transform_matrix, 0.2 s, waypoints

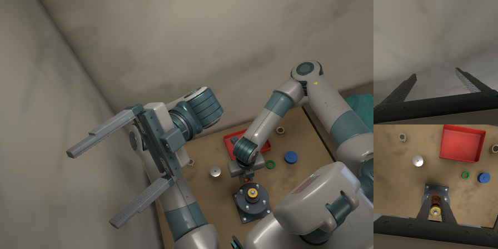R 381 -43 182, -1 0 -100, -21 -98 0, 27. L 238 323 946, -36 88 30, -60 3 -80, 128. Camera -9 212 1379, 53 -12 -84, -45 -88 -16
right matrix: 0.977 -0.215 -0.008 0.381 -0.215 -0.977 -0.002 -0.043 -0.008 0.004 -1.000 0.182; gripper: 0.027
left matrix: 0.714 -0.599 -0.363 0.238 0.472 0.029 0.881 0.323 -0.517 -0.801 0.303 0.946; gripper: 0.128

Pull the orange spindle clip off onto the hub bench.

right matrix: 0.977 -0.214 0.003 0.433 -0.214 -0.977 0.001 -0.048 0.003 -0.002 -1.000 0.138; gripper: 0.000
left matrix: 0.714 -0.599 -0.364 0.238 0.473 0.028 0.881 0.323 -0.517 -0.801 0.303 0.946
